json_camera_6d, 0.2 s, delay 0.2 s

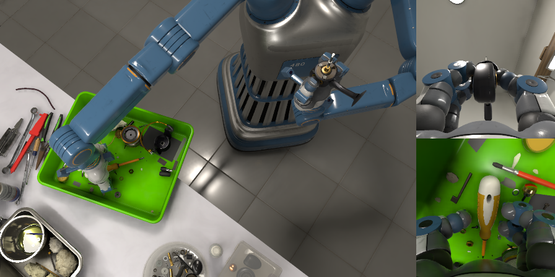R -288 87 903, 1 33 95, -33 -89 31, 36, tips 0 -30 108, 15 29 109, -15 29 109. L 223 -123 642, -16 -23 -96, -72 69 -4, 22, tips 0 23 115, 15 -22 117, -16 -22 117. Camera 901, 0 -31 -95
{"right": {"position": [-0.288, 0.087, 0.903], "rotation": [-0.944, 0.315, -0.097, -0.329, -0.891, 0.312], "gripper": 0.036, "thumb": [0.000, -0.030, 0.108], "index": [0.015, 0.029, 0.109], "middle": [-0.015, 0.029, 0.109]}, "left": {"position": [0.223, -0.123, 0.642], "rotation": [-0.673, -0.687, 0.275, -0.722, 0.691, -0.040], "gripper": 0.022, "thumb": [0.000, 0.023, 0.115], "index": [0.015, -0.022, 0.117], "middle": [-0.016, -0.022, 0.117]}}

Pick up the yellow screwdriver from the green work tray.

{"right": {"position": [-0.288, 0.087, 0.905], "rotation": [-0.944, 0.315, -0.096, -0.329, -0.892, 0.309], "gripper": 0.032, "thumb": [0.000, -0.027, 0.108], "index": [0.015, 0.026, 0.109], "middle": [-0.015, 0.026, 0.109]}, "left": {"position": [0.223, -0.123, 0.642], "rotation": [-0.673, -0.686, 0.275, -0.721, 0.691, -0.040], "gripper": 0.007, "thumb": [0.000, 0.008, 0.107], "index": [0.005, -0.010, 0.110], "middle": [-0.005, -0.008, 0.108]}}
